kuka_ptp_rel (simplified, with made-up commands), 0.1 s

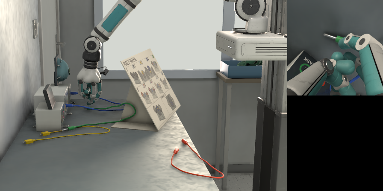R joints 13 64 75 -8 32 -88, 708 -168 46, 13 -10 -99, 16 98 -8, 26, tips 0 32 92, 21 -7 146, 13 18 146, 7 -5 125, 18 3 107. Torso joints 850. Base. Camera 616 1827 515, -8 -97 -22, -100 8 1

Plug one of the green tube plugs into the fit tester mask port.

PTP_REL {A1 -0.35, A2 0.24, A3 -0.03, A4 -0.81, A5 0.44, A6 7.13}
GRIP(28.3)
